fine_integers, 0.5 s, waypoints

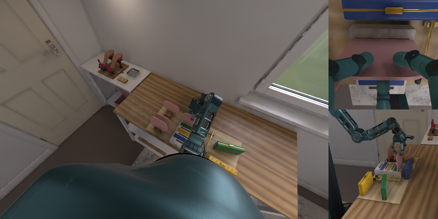R 553 43 935, -2 -2 -100, -55 -84 2, 30, tips 0 -23 153, 20 12 153, -20 12 152. Base. Camera 94 32 1620, 50 26 -83, 45 -89 0
55268,4290,93528,29924,-8878,-198,3015,0,-2333,15301,2046,1181,15295,-2008,1159,15237,0,0,0

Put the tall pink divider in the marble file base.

54767,5080,96545,29923,-8877,-200,2841,0,-2301,15306,2006,1177,15300,-1935,1181,15239,-14,0,-5
